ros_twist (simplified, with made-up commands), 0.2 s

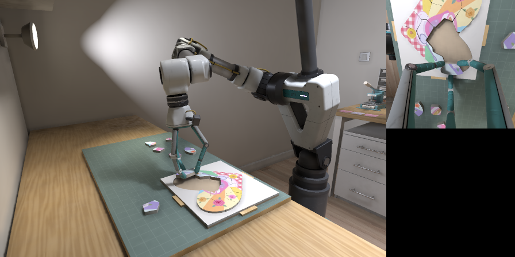R 597 32 844, -8 7 -99, 93 -35 -10, 37, tips 0 -23 199, 22 13 199, -22 13 199. Base. Camera 850 628 1169, -40 -87 -28, -90 43 -3

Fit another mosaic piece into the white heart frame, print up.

twist: {linear: {x: -0.004, y: -0.003, z: -0.012}, angular: {x: 0.00, y: 0.00, z: 0.00}}
gripper: {position: 0.022}
thumb: {thumb_x: 0.000, thumb_y: 0.000, thumb_z: 0.000}
index: {index_x: 0.000, index_y: 0.000, index_z: 0.000}
middle: {middle_x: 0.000, middle_y: 0.000, middle_z: 0.000}
cmd_vel: {linear: {x: 0.000, y: 0.000}, angular: {z: 0.00}}
